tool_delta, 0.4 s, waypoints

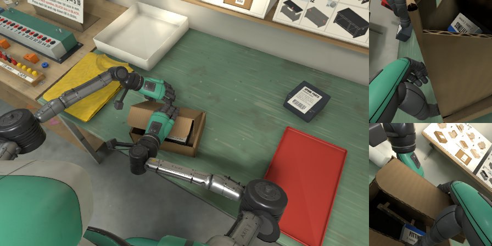R -113 709 475, 16 84 51, 27 -53 80, 96, tips 14 -15 122, 22 108 123, 4 101 125, -13 100 121, -28 107 101. L -136 769 623, 12 94 32, -97 4 24, 51, tips 15 -15 124, 21 -81 126, 4 -80 125, -12 -80 121, -27 -82 109. Base. Camera 838, -5 83 56, 100 6 0

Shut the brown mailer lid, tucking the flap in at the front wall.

R492488477533501495498t500501501i500500500m500501500r500500500l500501500 L502500503499500501499t501500500i501501500r500500500l500501500 B500500500
